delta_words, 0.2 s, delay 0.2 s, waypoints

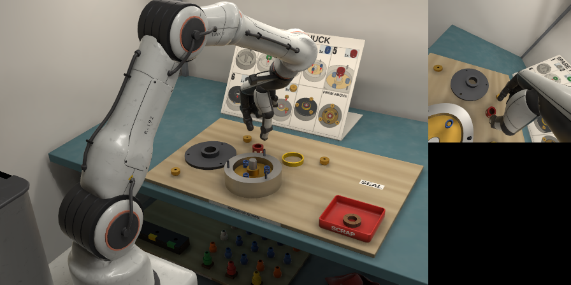R 79 684 1291, -2 100 -3, -50 1 87, 26, tips 21 33 177, 21 100 178, 9 62 105, -14 57 94, -30 55 84. Base. Camera 776, -3 49 87, 100 6 0

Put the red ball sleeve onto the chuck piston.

R right 2 down 31 away 7 tipaway 1 cw 1 tipright 1 close 1t500500500i500500500m500500499r500500499l500500499 B500500500
